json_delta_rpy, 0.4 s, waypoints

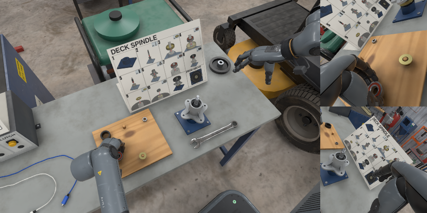R 481 -199 248, 1 0 -100, 94 35 1, 96, tips 17 -13 122, 29 106 123, 6 107 125, -18 107 121. L 594 339 29, -5 -3 -100, -68 73 2, 32, tips 17 -22 124, 26 -70 125, 6 -71 125, -13 -41 60. Base. Camera 280 351 822, 43 -30 -85, -59 -81 -1

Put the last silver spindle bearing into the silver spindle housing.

{"right": {"position": {"x": -0.1, "y": 0.0, "z": 0.0}}, "left": {"position": {"x": -2.5, "y": -25.9, "z": 26.2}, "grip": 0.18, "thumb": {"thumb_x": 1.3, "thumb_y": -15.2, "thumb_z": -3.5}, "index": {"index_x": -0.9, "index_y": 8.1, "index_z": -1.8}, "middle": {"middle_x": 0.0, "middle_y": 8.4, "middle_z": -2.2}, "ring": {"ring_x": 0.0, "ring_y": -1.0, "ring_z": -2.6}}, "base": {"forward": -0.1, "left": 0.0, "turn_left": 0.0}}
